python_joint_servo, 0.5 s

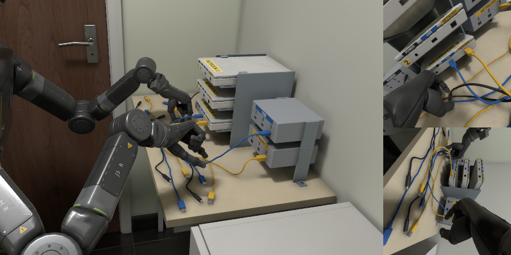R joints 58 48 -41 123 33 -65 -21, 581 -194 108, 73 -31 -62, 44 89 7, 12, tips 15 27 125, 15 66 125, 6 43 74, -10 40 66, -21 39 59. L joints 51 14 -16 99 18 -91 16, 627 172 32, 10 -7 -99, -99 8 -11, 11, tips 15 -28 124, 15 -65 126, 7 -44 75, -10 -41 66, -22 -39 60. Torso joints 164. Base. Camera 330 -893 576, 27 85 -46, 96 -28 4
right.servo_j([1.015, 0.840, -0.720, 2.150, 0.584, -1.132, -0.372])
right.gripper.move(0.012)
right.move_thumb(0.015, 0.027, 0.125)
right.move_index(0.015, 0.066, 0.125)
right.move_middle(0.006, 0.043, 0.074)
right.move_ring(-0.010, 0.040, 0.066)
right.move_little(-0.021, 0.039, 0.059)
left.servo_j([0.896, 0.237, -0.276, 1.726, 0.310, -1.583, 0.285])
left.gripper.move(0.011)
left.move_thumb(0.015, -0.028, 0.124)
left.move_index(0.015, -0.065, 0.126)
left.move_middle(0.007, -0.044, 0.075)
left.move_ring(-0.010, -0.041, 0.066)
left.move_little(-0.022, -0.039, 0.060)
torso.move(0.164)
base.move(0.000, 0.000, 0.000)

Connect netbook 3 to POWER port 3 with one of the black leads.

right.move_little(-0.022, 0.039, 0.059)
left.servo_j([0.888, 0.241, -0.273, 1.729, 0.312, -1.577, 0.281])
left.gripper.move(0.005)
left.move_thumb(0.016, -0.033, 0.124)
left.move_index(0.016, -0.059, 0.126)
left.move_middle(0.006, -0.044, 0.075)
left.move_little(-0.021, -0.039, 0.060)
